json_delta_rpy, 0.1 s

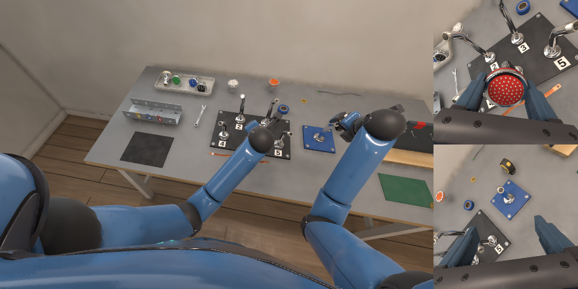R 574 -354 285, 58 -16 -79, -57 -78 -26, 94. L 582 -57 197, 71 0 -71, -50 -71 -50, 64. Base. Camera 103 13 798, 54 10 -84, 19 -98 0

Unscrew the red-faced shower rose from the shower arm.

{"left": {"position": {"x": 0.1, "y": -0.5, "z": 0.0}, "rotation": {"roll": 0.2, "pitch": 0.1, "yaw": 0.2}, "grip": 0.81}}
